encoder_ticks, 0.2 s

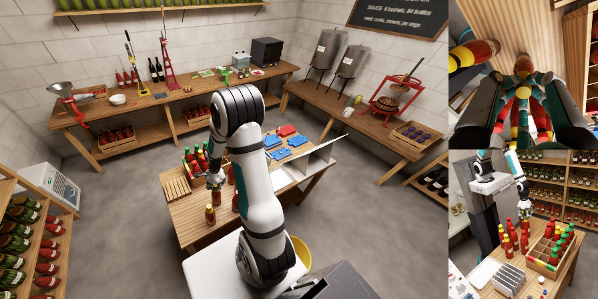R joints 7 31 125 1 24 66, 474 -45 209, 0 0 -100, 30 -95 0, 26, tips 0 -21 147, 21 -6 147, 13 17 147, -12 17 148, -20 -7 147. Torso joints 862. Base. Camera 13 148 1010, 61 -33 -72, -47 -88 0
2122,2396,3471,2055,2325,2794,26,0,-21,147,21,-6,147,13,17,147,-12,17,148,-20,-7,147,862,0,0,2048

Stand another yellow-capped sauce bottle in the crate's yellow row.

2122,2396,3470,2055,2326,2794,10,0,-20,147,18,-5,147,12,16,146,-11,16,147,-19,-6,146,862,0,0,2048
